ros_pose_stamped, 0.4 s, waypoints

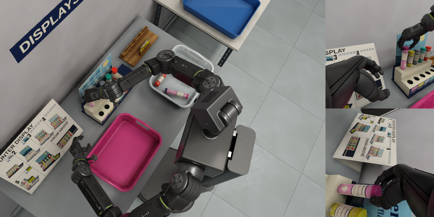R 614 -106 248, 39 -36 -85, 70 71 2, 24, tips 13 18 105, 20 55 105, 4 56 106, -9 36 47, -18 35 43. L 546 117 233, -11 -66 -75, -92 36 -18, 34, tips 12 -16 104, 20 -63 105, 5 -63 106, -8 -34 55, -18 -33 50. Base. Camera 262 393 1641, -1 -38 -93, -94 -31 14
right_pose: {position: {x: 0.6137, y: -0.1057, z: 0.2478}, orientation: {x: 0.367, y: 0.889, z: -0.094, w: 0.255}}
right_gripper: {position: 0.0243}
right_thumb: {thumb_x: 0.0128, thumb_y: 0.0184, thumb_z: 0.1045}
right_index: {index_x: 0.0203, index_y: 0.0548, index_z: 0.1054}
right_middle: {middle_x: 0.0044, middle_y: 0.0559, middle_z: 0.1057}
right_ring: {ring_x: -0.0085, ring_y: 0.0361, ring_z: 0.0471}
right_little: {little_x: -0.0184, little_y: 0.0355, little_z: 0.0430}
left_pose: {position: {x: 0.5456, y: 0.1171, z: 0.2327}, orientation: {x: 0.501, y: -0.789, z: 0.265, w: 0.238}}
left_gripper: {position: 0.0340}
left_thumb: {thumb_x: 0.0122, thumb_y: -0.0163, thumb_z: 0.1041}
left_index: {index_x: 0.0198, index_y: -0.0628, index_z: 0.1054}
left_middle: {middle_x: 0.0050, middle_y: -0.0630, middle_z: 0.1057}
left_ring: {ring_x: -0.0080, ring_y: -0.0341, ring_z: 0.0553}
left_little: {little_x: -0.0178, little_y: -0.0329, little_z: 0.0501}
base: {forward: 0.0000, left: 0.0000, turn_left: 0.000}

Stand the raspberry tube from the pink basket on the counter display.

right_pose: {position: {x: 0.6160, y: -0.1064, z: 0.2356}, orientation: {x: 0.368, y: 0.891, z: -0.093, w: 0.249}}
right_gripper: {position: 0.0098}
right_thumb: {thumb_x: 0.0147, thumb_y: 0.0407, thumb_z: 0.0976}
right_index: {index_x: 0.0180, index_y: 0.0440, index_z: 0.1024}
right_middle: {middle_x: 0.0045, middle_y: 0.0438, middle_z: 0.1007}
right_ring: {ring_x: -0.0087, ring_y: 0.0355, ring_z: 0.0467}
right_little: {little_x: -0.0181, little_y: 0.0355, little_z: 0.0430}
left_pose: {position: {x: 0.5455, y: 0.1171, z: 0.2328}, orientation: {x: 0.501, y: -0.789, z: 0.265, w: 0.238}}
left_gripper: {position: 0.0338}
left_thumb: {thumb_x: 0.0123, thumb_y: -0.0161, thumb_z: 0.1041}
left_index: {index_x: 0.0198, index_y: -0.0627, index_z: 0.1054}
left_ring: {ring_x: -0.0081, ring_y: -0.0344, ring_z: 0.0555}
left_little: {little_x: -0.0174, little_y: -0.0330, little_z: 0.0496}
